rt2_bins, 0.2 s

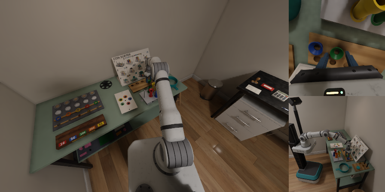R 787 -21 45, 0 0 -100, -68 73 0, 55. Base. Camera -1 139 748, 63 -9 -77, -14 -99 0

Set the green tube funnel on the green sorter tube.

0 128 128 128 128 128 128 127 128 128 128
